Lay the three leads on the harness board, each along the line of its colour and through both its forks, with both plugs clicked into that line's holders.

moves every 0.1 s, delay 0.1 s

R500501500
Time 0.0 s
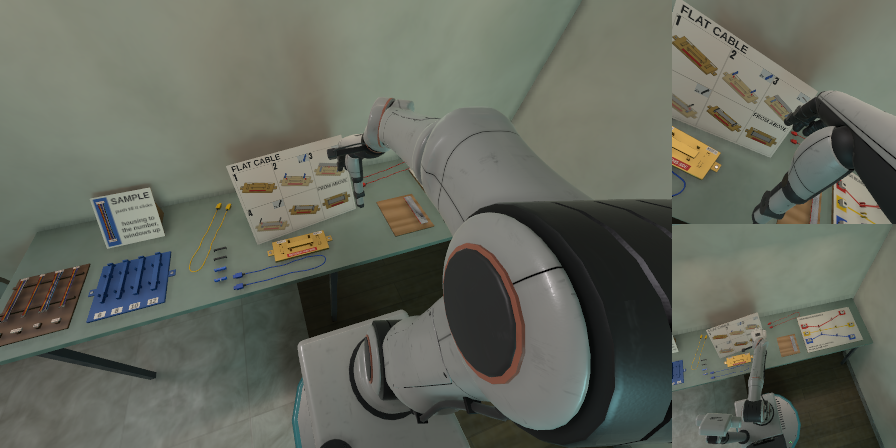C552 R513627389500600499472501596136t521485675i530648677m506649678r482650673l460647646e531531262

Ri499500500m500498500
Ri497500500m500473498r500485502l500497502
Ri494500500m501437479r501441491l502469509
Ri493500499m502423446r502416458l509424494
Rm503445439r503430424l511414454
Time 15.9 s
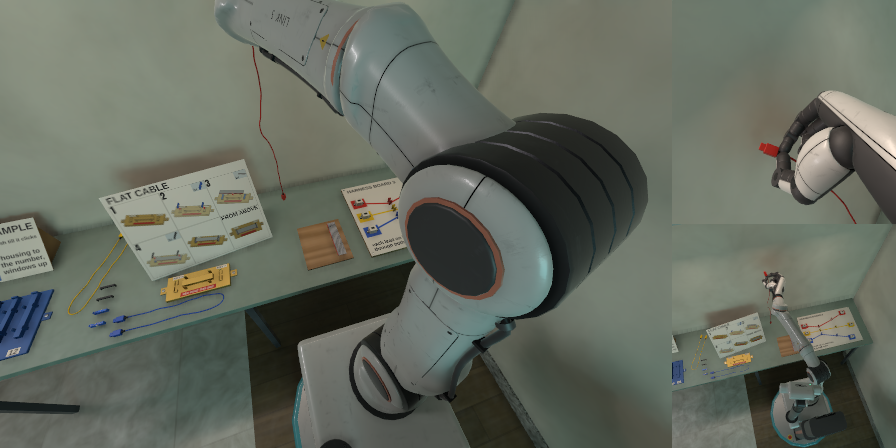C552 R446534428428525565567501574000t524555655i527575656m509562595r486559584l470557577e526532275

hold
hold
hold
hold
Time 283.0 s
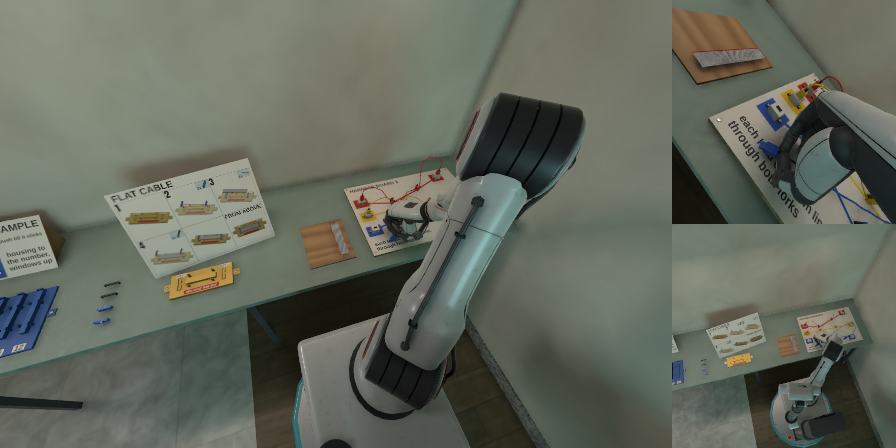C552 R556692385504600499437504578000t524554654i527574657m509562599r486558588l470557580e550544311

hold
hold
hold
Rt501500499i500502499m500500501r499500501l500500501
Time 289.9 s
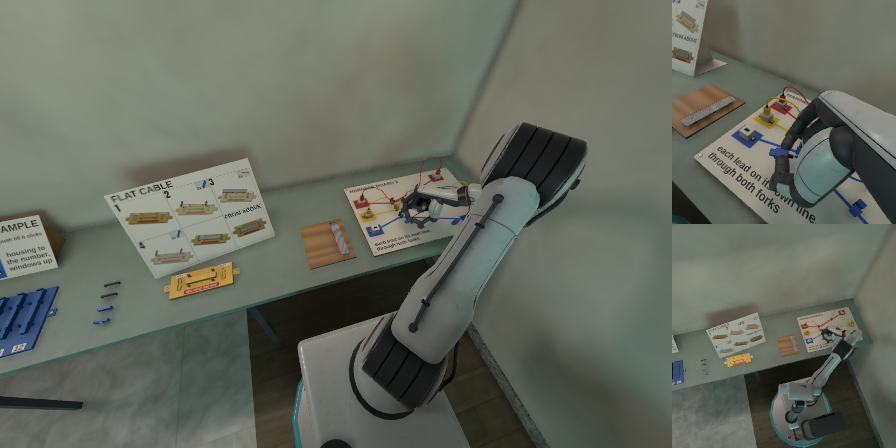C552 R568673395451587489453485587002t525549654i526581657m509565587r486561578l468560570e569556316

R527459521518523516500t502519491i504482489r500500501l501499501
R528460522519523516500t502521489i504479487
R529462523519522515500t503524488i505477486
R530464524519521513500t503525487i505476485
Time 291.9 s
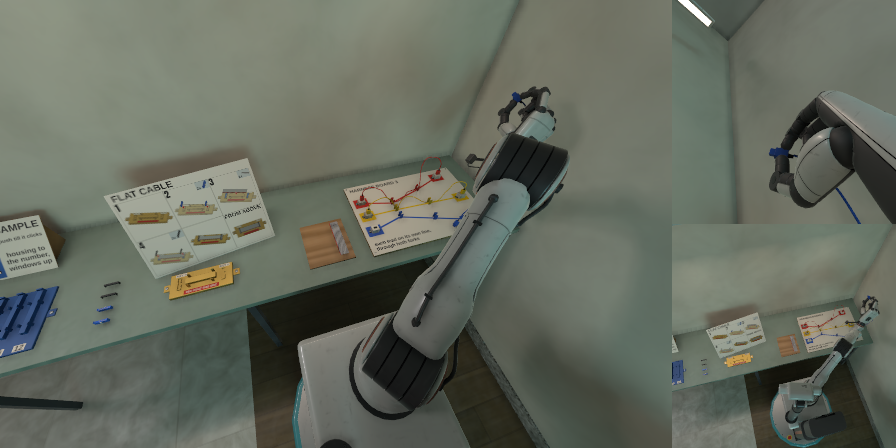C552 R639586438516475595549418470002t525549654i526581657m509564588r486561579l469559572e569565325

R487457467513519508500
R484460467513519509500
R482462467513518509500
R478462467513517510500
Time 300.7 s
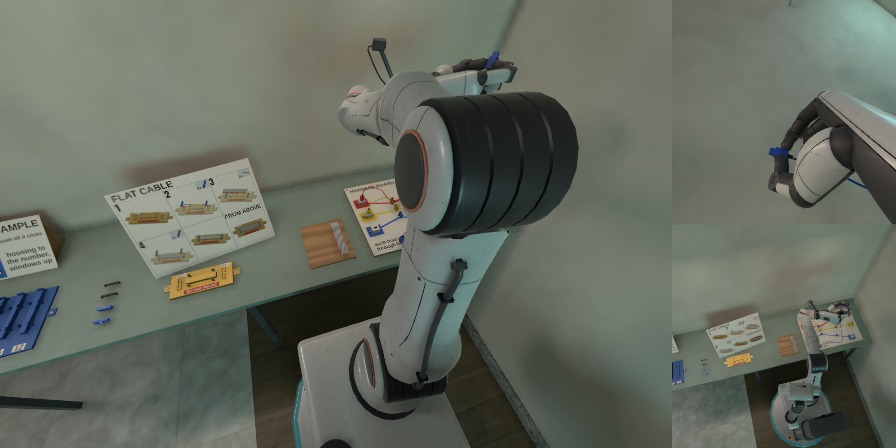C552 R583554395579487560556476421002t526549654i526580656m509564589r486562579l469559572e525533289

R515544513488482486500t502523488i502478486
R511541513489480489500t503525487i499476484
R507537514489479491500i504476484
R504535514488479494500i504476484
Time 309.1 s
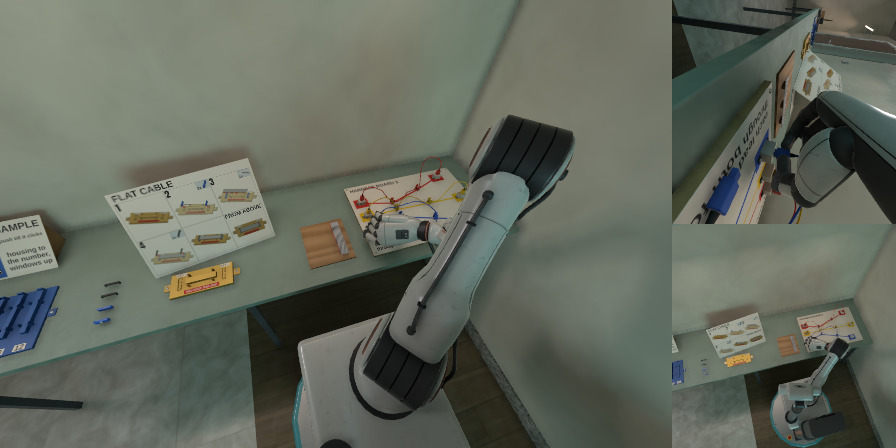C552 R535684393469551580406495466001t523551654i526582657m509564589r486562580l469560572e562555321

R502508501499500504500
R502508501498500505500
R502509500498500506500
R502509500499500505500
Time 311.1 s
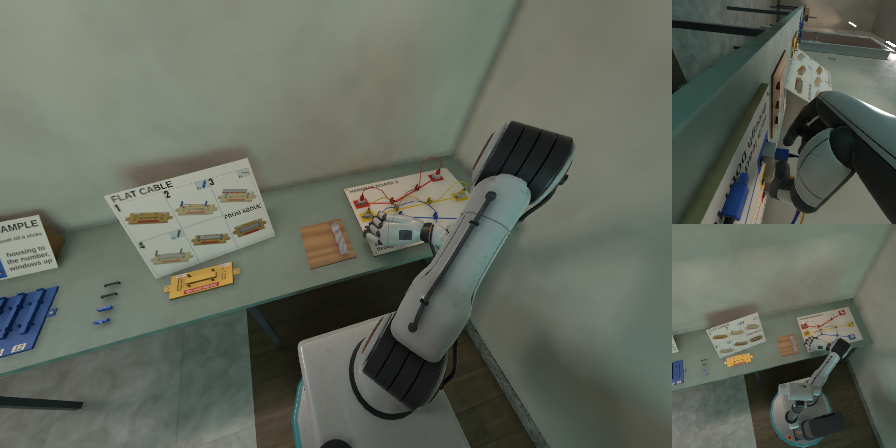C552 R536685392465550579407486467015t523541654i525593657m509563596r486561584l469558575e565558322

R510490479t501500500i500499500m500499507r499500504l501499505
R509487478499500500500r500501505l500501504
R507489485493502501500r500500503l500500503
R503495493486505503500
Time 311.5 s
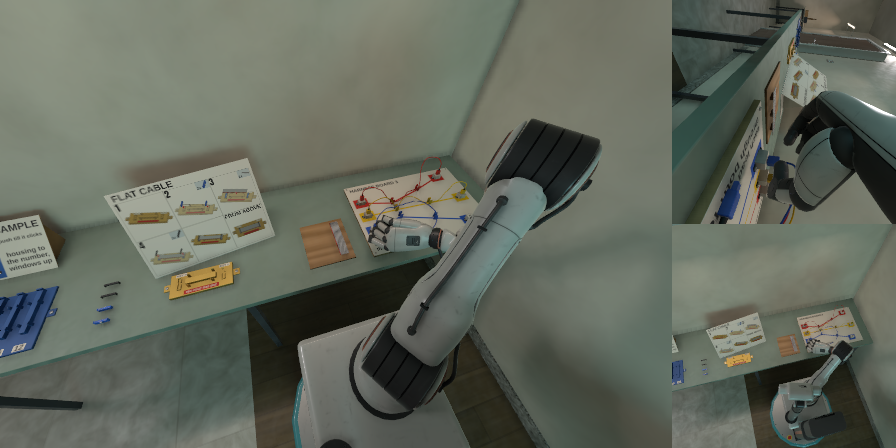C552 R540680383465550579407485467015t524541654i524593657m509562604r486558591l470556583e566554315

R501496497478508504500r500499501
R501495497472511505500m500500501
R502494496470514506500r500500501l501500500
R502495496471516507500
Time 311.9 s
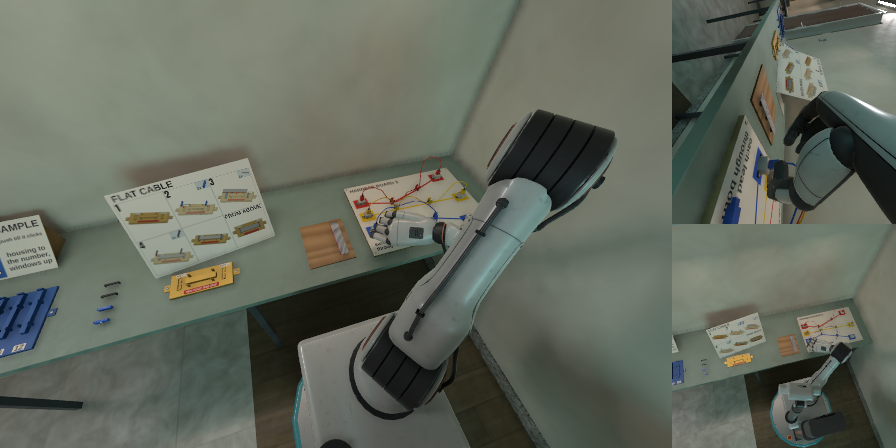C552 R542678380470571564405472485015t524541654i524593657m509562605r486557593l469555585e561548311

R502495497472517507500
R502496497472517507500
R503496497473518507500
R504497497474520507500
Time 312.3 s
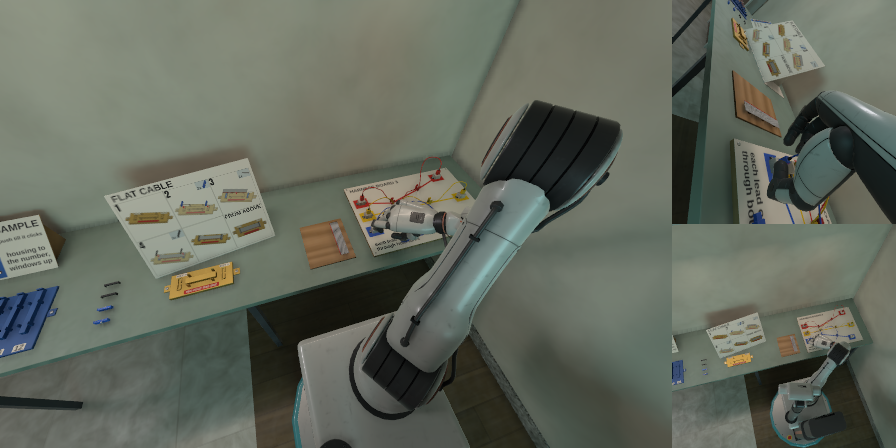C552 R543677376473592530411465529015t524541654i524593657m509562605r486557594l470556585e556544307

R504498497474521507500
R504498497475521507500
R504499497476522508500
R504499496477523508500
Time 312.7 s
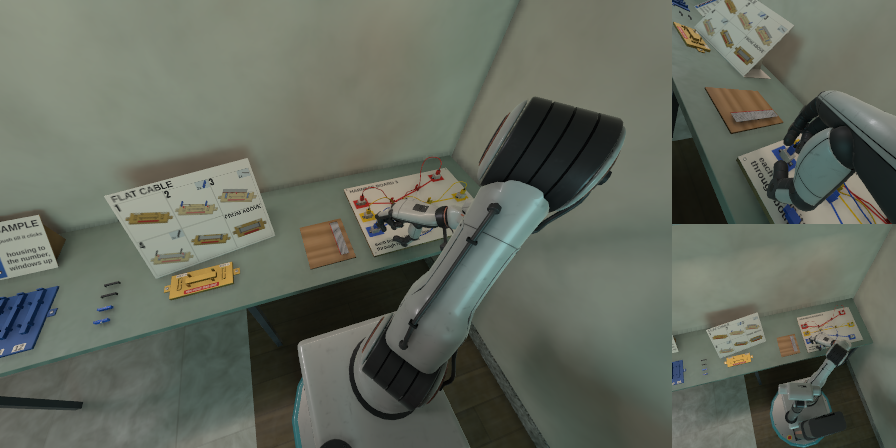C552 R545676374469595505427473563015t524541654i524593657m509562605r486557594l470556585e554543305

R504499496480521507500
R504500496483519506500
R503500497486515505500
R502500498490511503500
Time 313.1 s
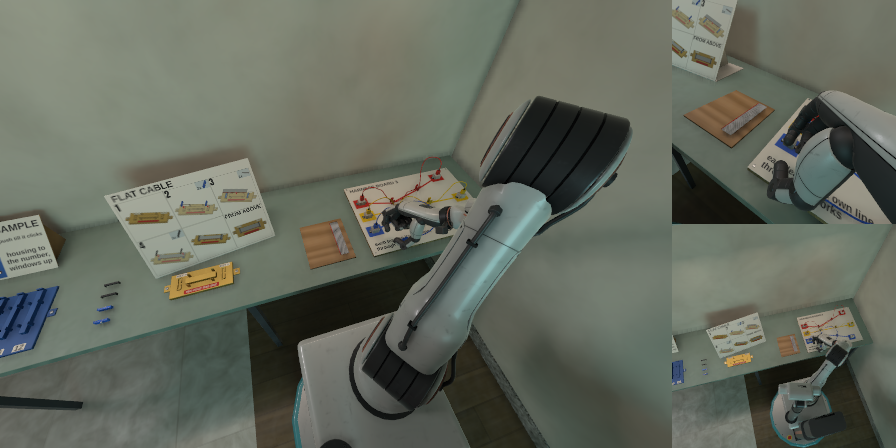C552 R546675371456589488454490588015t524541654i524593657m509562605r486557594l470556585e554542304

hold
R500501499499501500500
hold
R500501500
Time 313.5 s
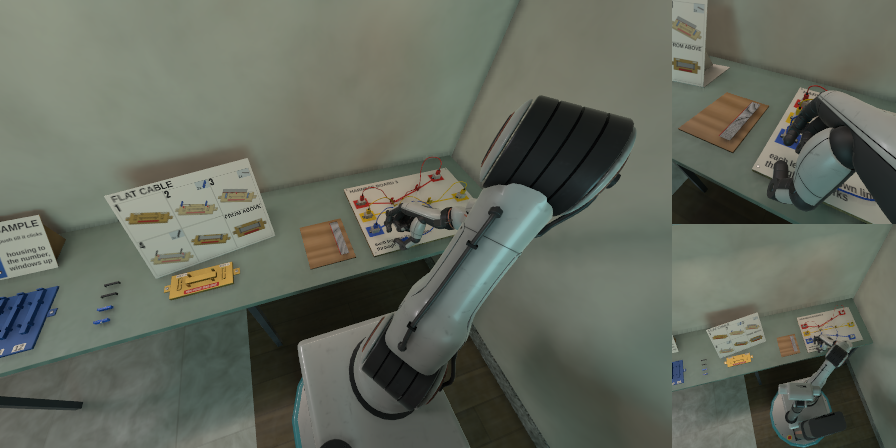C552 R546675371452586484464497593015t524541654i524593657m509562605r486557594l470556585e554541303

B500499500
B500491500
B500476500
B500461500
B501452500
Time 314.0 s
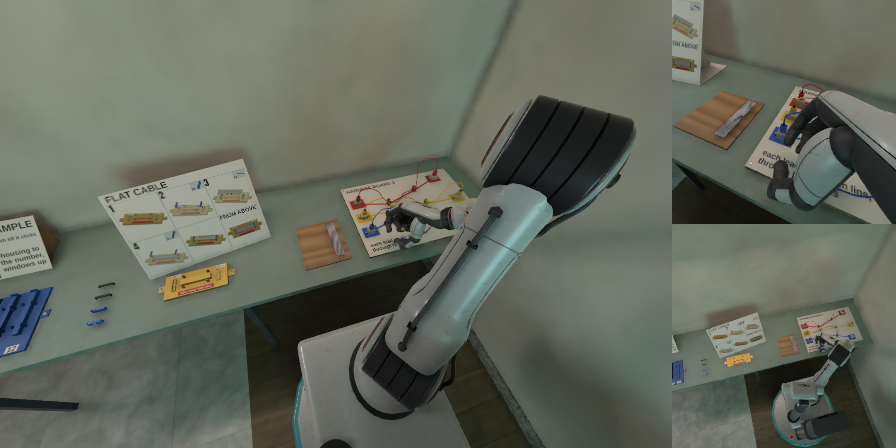C552 R551674371453587484463497593015t524541654i524593657m509562605r486557594l470556585e557540303

B501450500
B500455500
B500467500
B500482500
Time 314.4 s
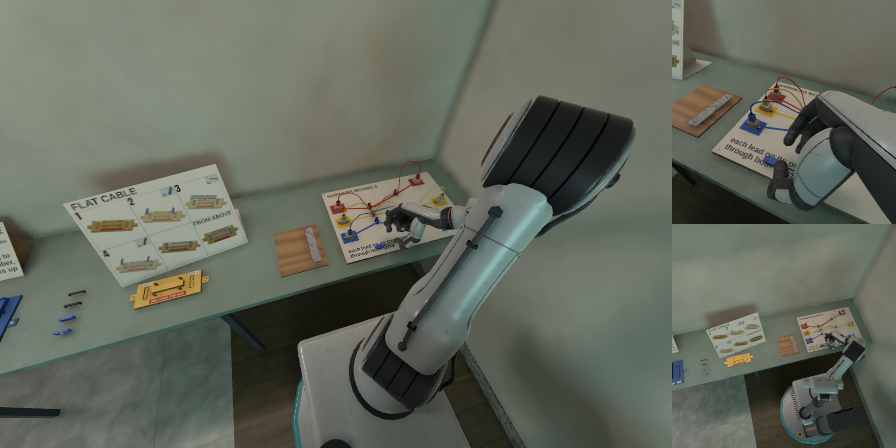C552 R549675375452586483462497593015t524541654i524593657m509562605r486557594l470556585e556542307

hold
hold
hold
hold
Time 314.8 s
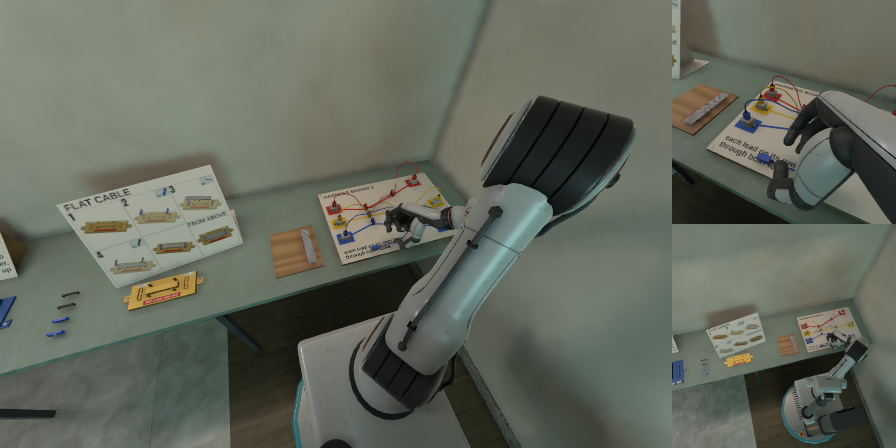C553 R545677370452586483463497593015t524541654i524593657m509562605r486557594l470556585e554543303

R499503500
R493514500499502501500
R487525500498503503500
R484529500499504503500
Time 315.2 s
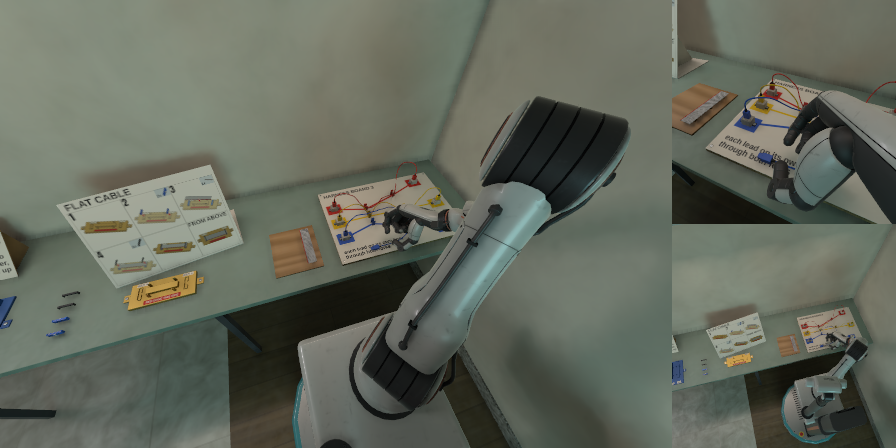C553 R543680370451586483464498593015t524541654i524593657m509562605r486557594l470556585e554544304

R484527501499504501500
R484524500499503500500
R486521500500503500500
R491516500500502500500
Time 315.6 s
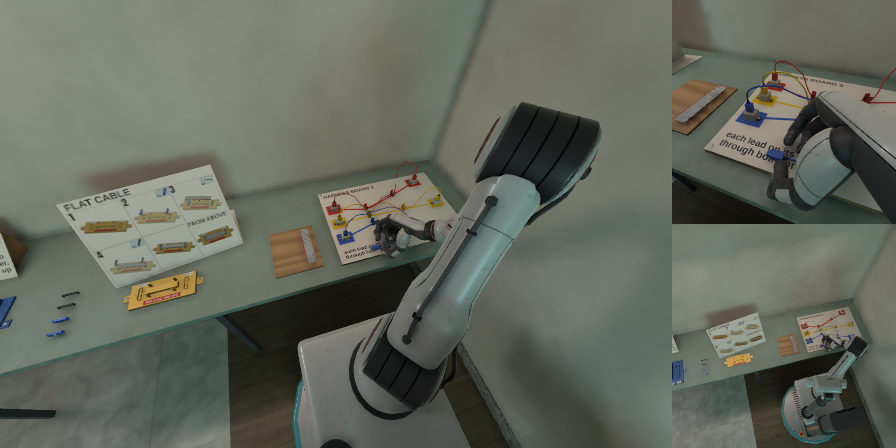C553 R536691371448584484469499595015t524541654i524593657m509562605r486557594l470556585e557549312

R497512500499501500500
hold
R500503500
R500502499500500500500
hold
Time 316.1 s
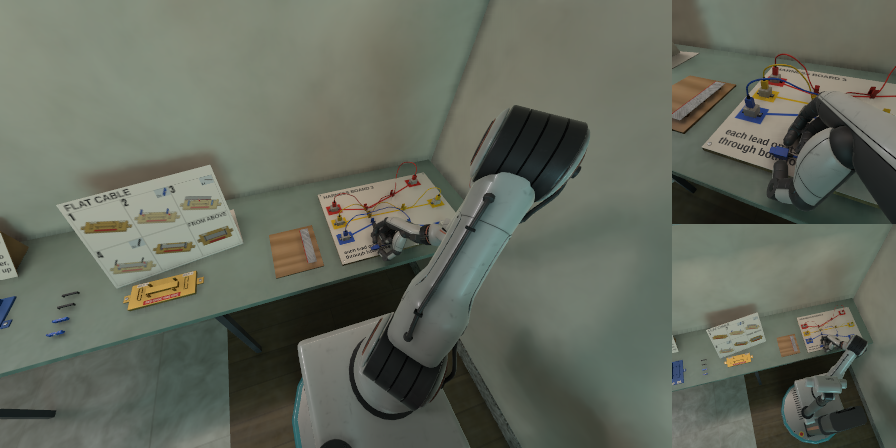C553 R535695371448584484470500595015t525541654i525592656m509562605r486557594l470556585e558551315

Rt499500501
hold
R499503500i499501501
R499504500
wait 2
Rt499505500i500496500
hold
Ri500495500
R499504499i500496500
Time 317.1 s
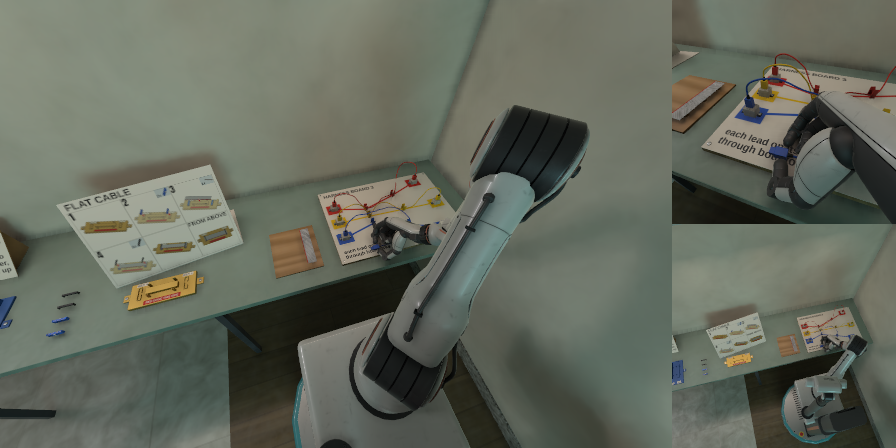C553 R535695371448584483470500595011t525543654i525589656m509562605r486557594l470556585e558551315

Ri500496501
Rt499502501i501496501
Rt499503501i501496501
R499504499t499504500i501495500
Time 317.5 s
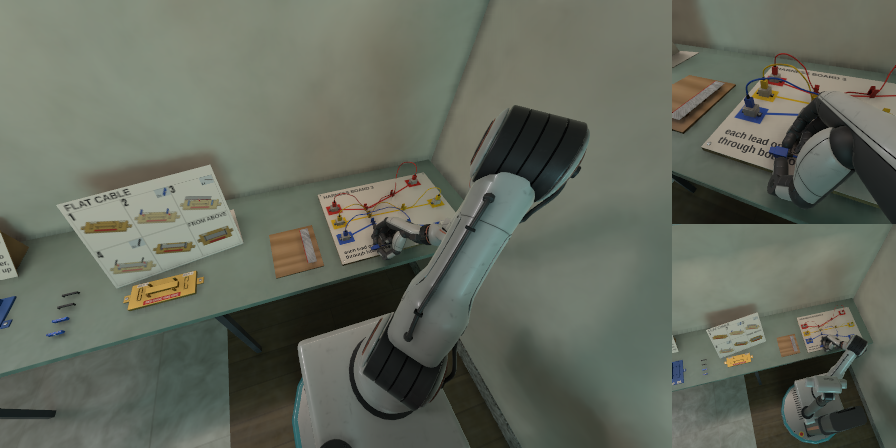C553 R535695371448584484470500595007t526545654i525585656m509562605r486557594l470556585e558551315

Ri500495500
Rt498499500i499500500
Rt499508497i501492496m500500498r500500498l500500498
Rt501518492i503484491m500499495r500500496l500500496
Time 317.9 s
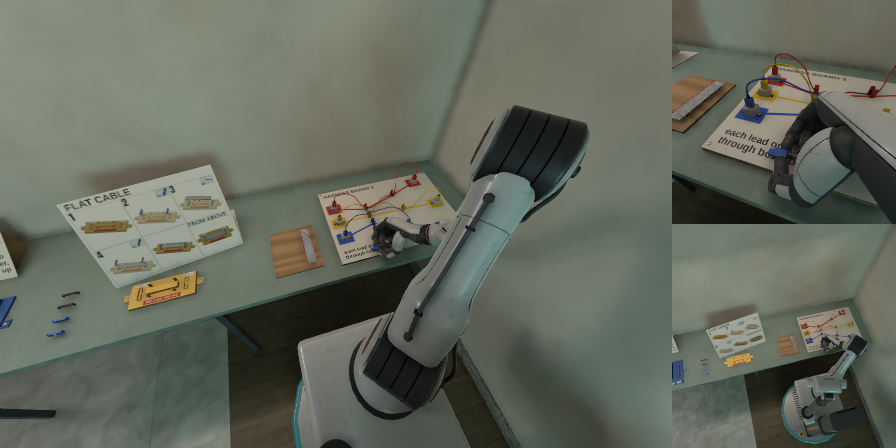C553 R535695371448584483470500595003t526547654i526581656m509562605r486557594l470556585e558551315

Rt502525488i505477486r500500496l501500496
Rm500500495r500500496l501501496
Rt502526487i505477486m500500495r500500496l501501496
Rr500500496
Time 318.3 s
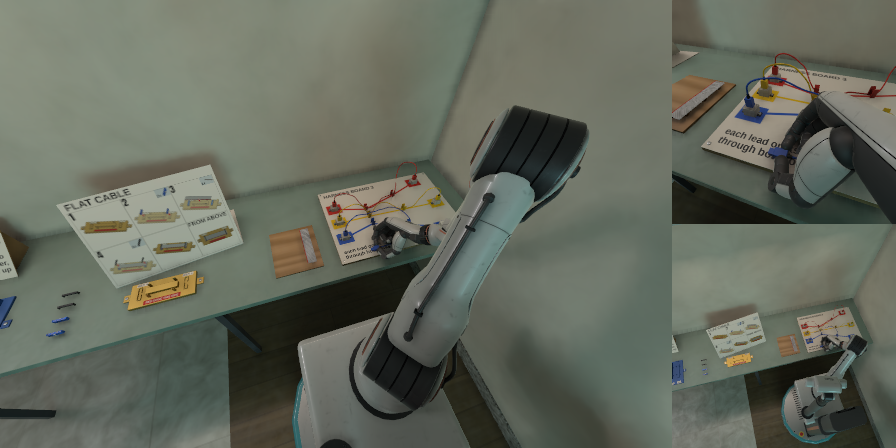C553 R535695371448584484470500595001t526548654i526580656m509561599r486557588l470556580e558551315

Rm500500496r500501496l500501497
Rm500500496r500501496l500501497
hold
Rm500501496r499501496l500501497
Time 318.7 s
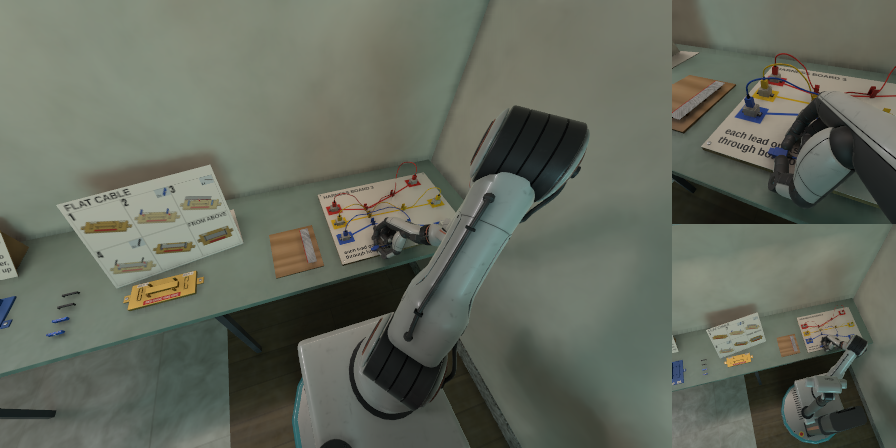C553 R535695371448584484470500595001t526548654i526580656m510561594r486558583l470558576e558551315

hold
R500499500501500500500
R501490500502500499500m500502498r500502499l500501499
R503479500504501498500t502523488i505478486r500502499l500501499
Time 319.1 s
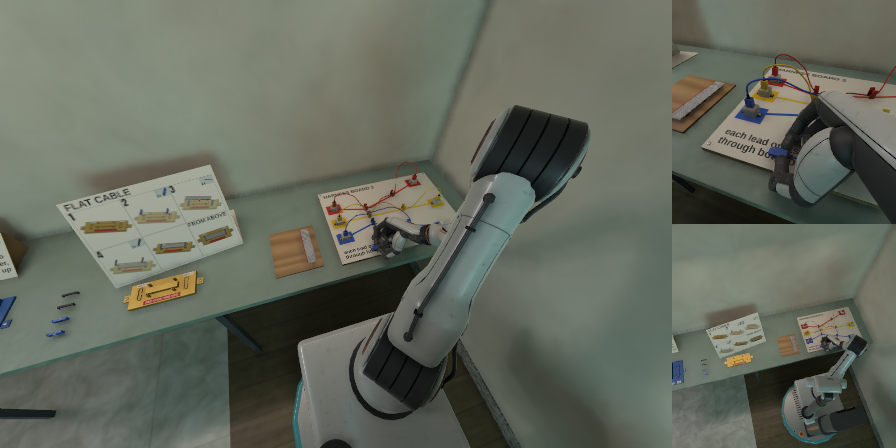C553 R535693371449584485470499595001t526549654i526580656m510563590r486559580l469559573e557550313

R506471501506501496500t501519491i504481489m500501497r500502498l500501498
R513464503508501494500t500515493i503485492m500501497r499501497l500501498
R522457506511501492500t500514494i503486493r499502498
R527453508515498490500t501516492i503484491m499500500l501500500
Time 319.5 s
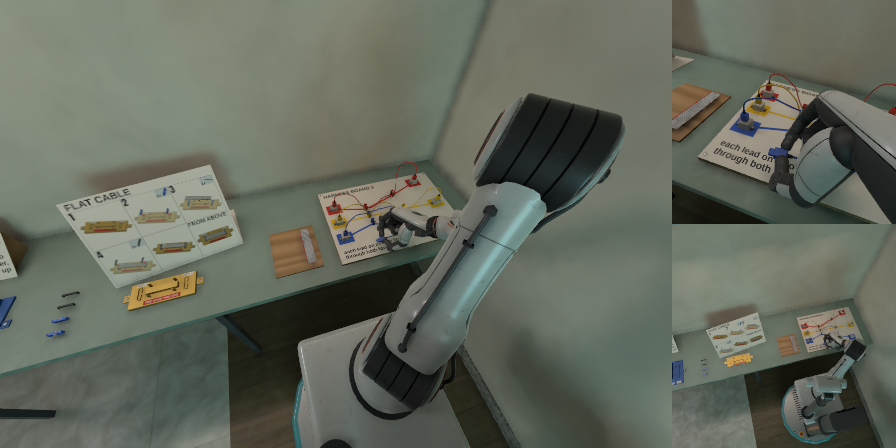C553 R540680373455589495472491595002t525549654i526580656m510565587r486561578l468560571e552543304

R530452509517494487500t502519491i504481489m500500502r500501501
R530455509518490485500t502521489i504479487l501499501
R530455509520487482500t503524488i505477486m500500501
R530457509520486481500t503525487i505476485
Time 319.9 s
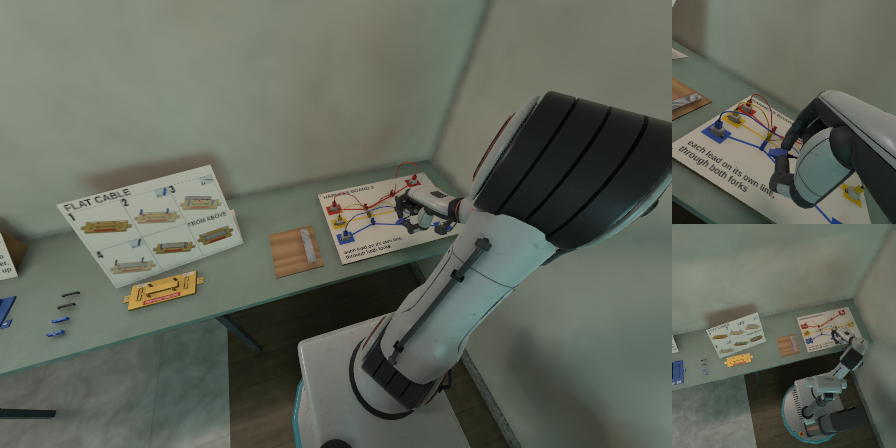C553 R554660378474595517458473587002t525549654i526580657m509565588r486561579l469560571e543536288

R530460508519485480500
R531463507518484479500i505476484
R531466507517484479500
R532468507516484478500
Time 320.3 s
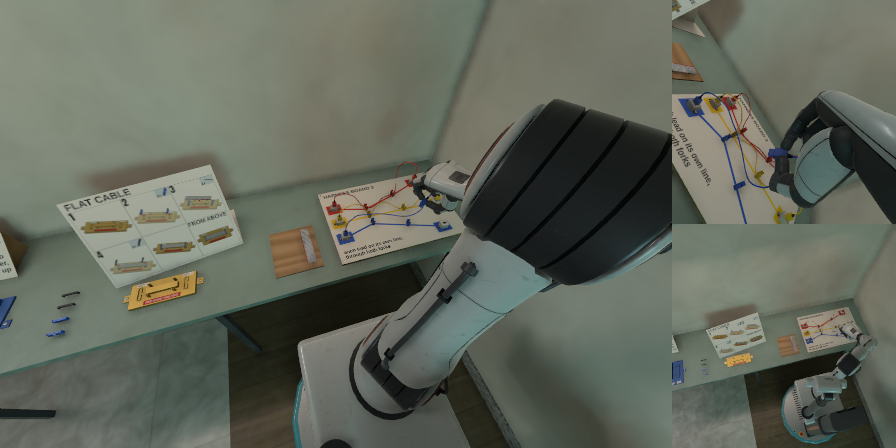C553 R569641383497591542431468565002t525549654i526580657m509565588r486562579l469559572e537534280

R534469506516483477500
R535471505516483477500
R538472504515484477500
R542477502514484477500
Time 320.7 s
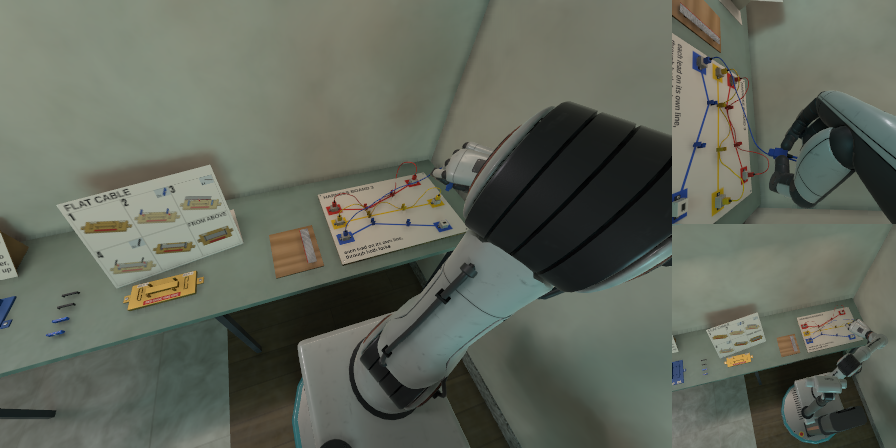C553 R585627386513575564409483537002t525549654i526580657m509565588r486562579l469559572e538533278

R547485499513485478500
R547504494511486482500
R539529487508486488500
R527548488505487493500
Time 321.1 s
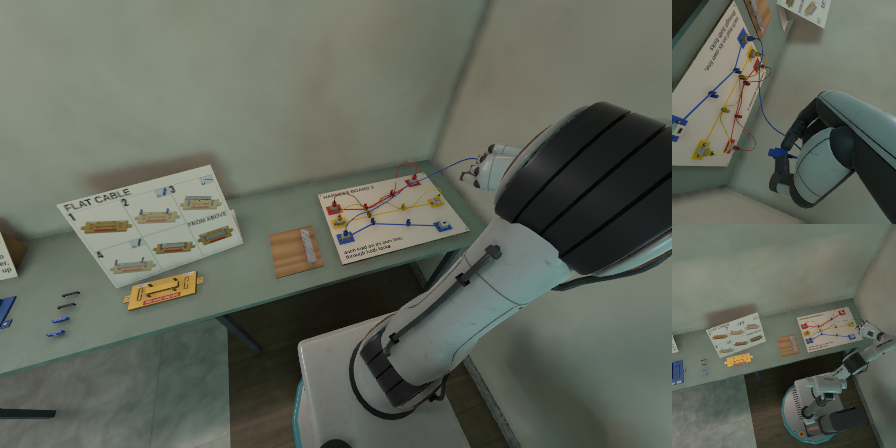C553 R606625385513556582401508511002t525549654i526580657m509565588r486562579l469559572e551537284

R517557495504487496500
R508560505503487498500
R501558515502487500500
R496557522500489502500
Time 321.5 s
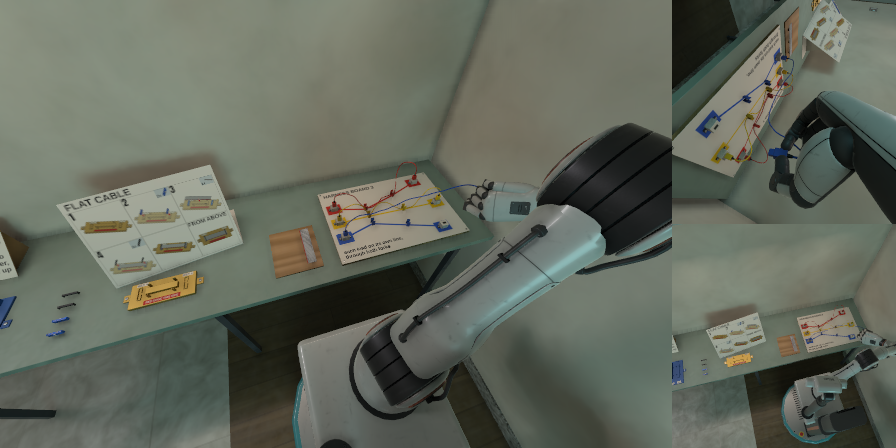C553 R610646385499551586401512492002t525549654i526580657m509565588r486562579l469559572e567545292

R494554524498492503500
R492548523498494503500
R491538520498496503500
R492528515498498502500
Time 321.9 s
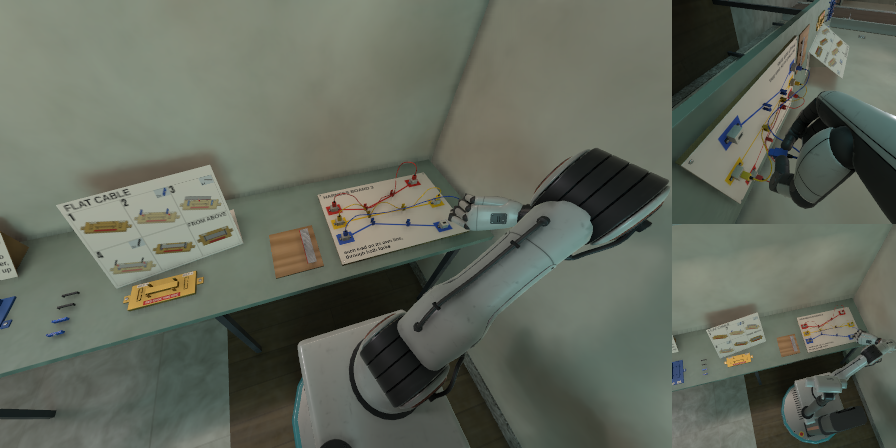C553 R607668395485551585402506479002t525549654i526580657m509565588r486562579l469559572e581561305

R494520511498499501500
R496513507499499500500
Rt503523488i505477485
Rt502519491i504481489m500500499r500501499l500501499
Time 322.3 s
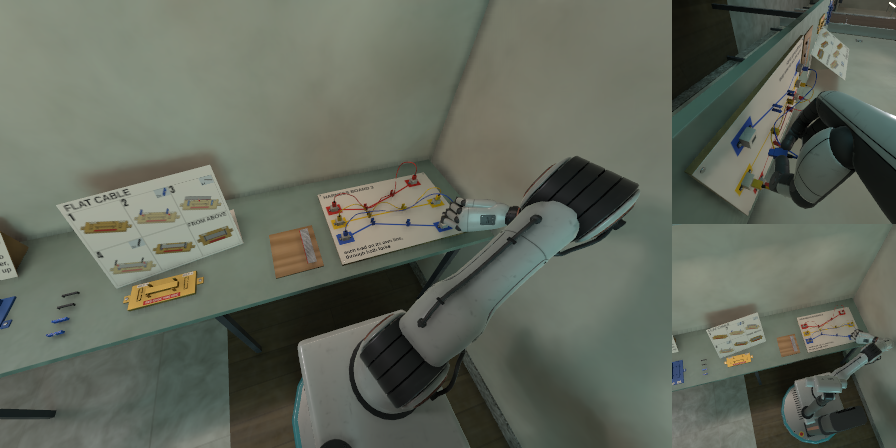C553 R604676400482552583403504476002t525549654i526580657m509565588r486562579l469559572e585568311

Rt502515493i503485491m500501497r500501498
Rt501511495i502489493m500500498
Rm500499500r499500500l501500500
Rm500499502l501499501
hold
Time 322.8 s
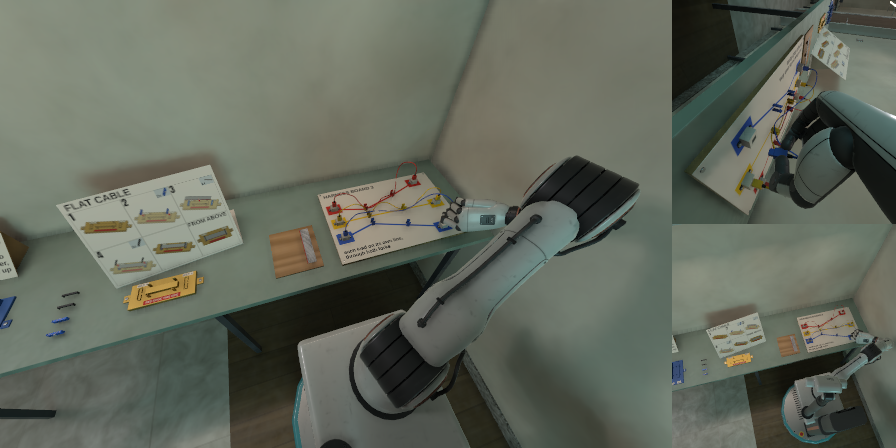C553 R604676400482553583403505477002t525549654i526581656m509564587r485562578l468560571e585568311

R499500499
hold
R499501500
R499501500
R499502500
R497505499499500501500
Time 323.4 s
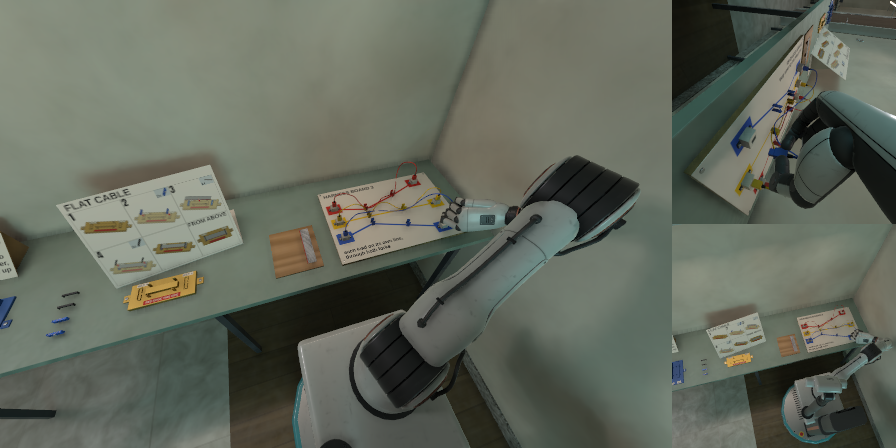C553 R604675400482553583403505477002t525549654i526581656m509564588r485562578l468560571e585568311

R494510499497500502500
R493512499497500503500i502488494m500500501r500500501l501500501
R494512499498501503500
R496512499
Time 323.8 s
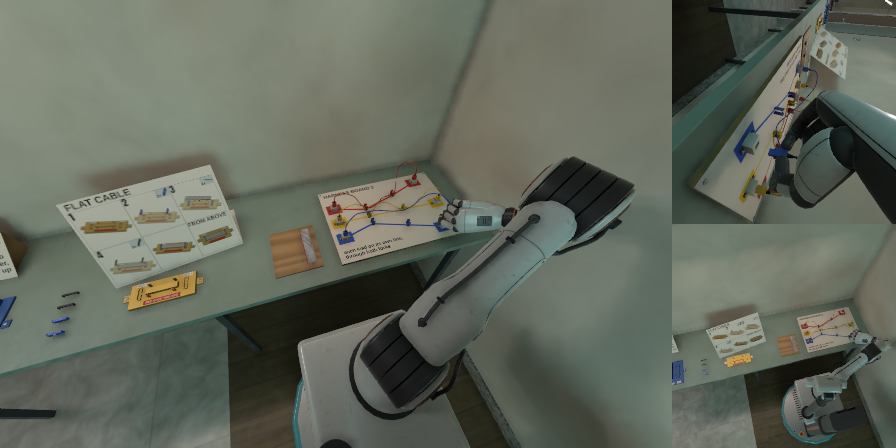C553 R602679399481555582403501477002t525549654i526581656m509564588r485562579l468560572e585569313

R498511499
R499507499
R500503499499500500500
hold
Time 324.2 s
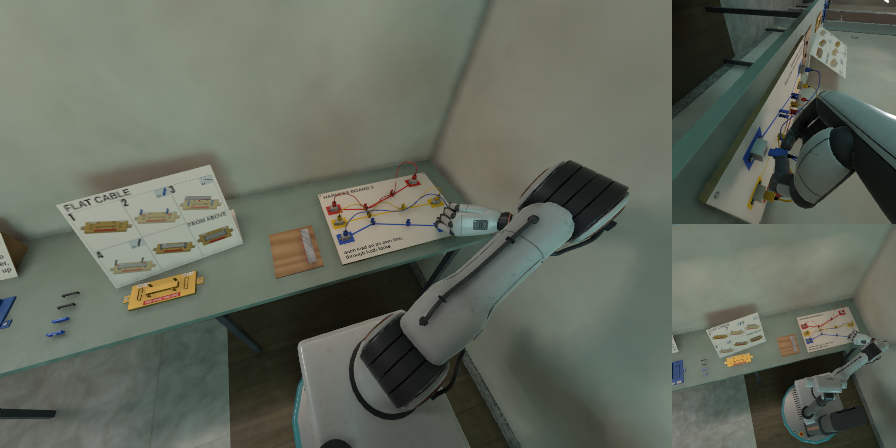C553 R601683399481555581403500477002t525549654i526580657m509564589r485562580l468560572e586572313

hold
R500502500500499500500
R500503500
R500503500
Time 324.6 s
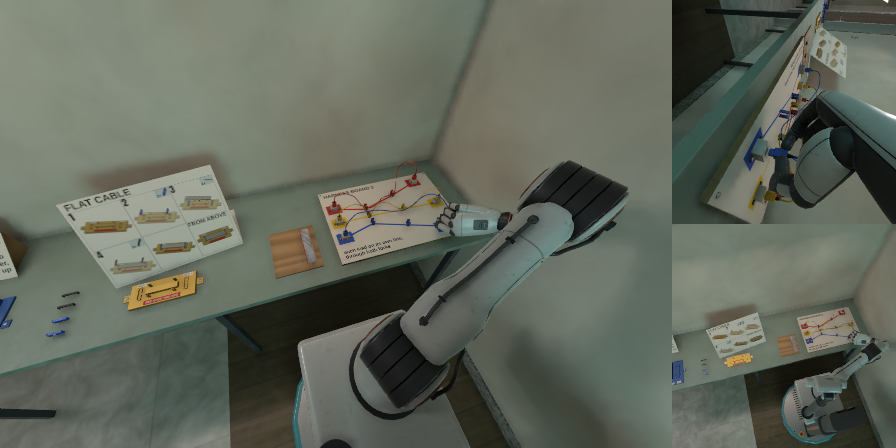C553 R601683399480556581403499477002t525549654i526580657m509564589r485562580l468560572e587572314

R500503500
R500503500
R499504500
R499504499
